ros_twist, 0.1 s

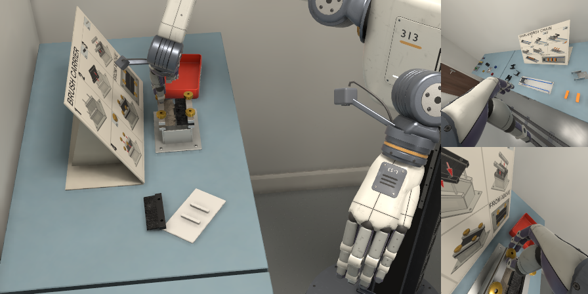R 153 -648 959, -1 0 -100, -74 -67 1, 20, tips 16 28 124, 24 63 125, 6 63 125, -10 42 56, -22 41 51. L 629 68 1285, 0 0 -100, -100 0 0, 96, tips 15 12 123, 21 -106 124, 4 -106 125, -13 -107 122, -28 -104 102. Camera 1237 217 1998, -63 -40 -66, -52 85 -1

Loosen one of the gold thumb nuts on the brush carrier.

right_twist: {linear: {x: 0.000, y: -0.007, z: 0.000}, angular: {x: -0.01, y: -0.01, z: -1.34}}
right_gripper: {position: 0.029}
right_thumb: {thumb_x: -0.004, thumb_y: -0.019, thumb_z: 0.001}
right_index: {index_x: 0.001, index_y: 0.022, index_z: 0.000}
right_middle: {middle_x: -0.002, middle_y: 0.020, middle_z: 0.000}
right_ring: {ring_x: 0.001, ring_y: -0.004, ring_z: 0.022}
right_little: {little_x: -0.003, little_y: 0.001, little_z: 0.012}
left_twist: {linear: {x: 0.000, y: 0.000, z: 0.000}, angular: {x: 0.00, y: 0.00, z: 0.00}}
left_gripper: {position: 0.096}
left_thumb: {thumb_x: 0.000, thumb_y: 0.000, thumb_z: 0.000}
left_index: {index_x: 0.000, index_y: 0.000, index_z: 0.000}
left_middle: {middle_x: 0.000, middle_y: 0.000, middle_z: 0.000}
left_ring: {ring_x: 0.000, ring_y: 0.000, ring_z: 0.000}
left_little: {little_x: 0.000, little_y: 0.000, little_z: 0.000}
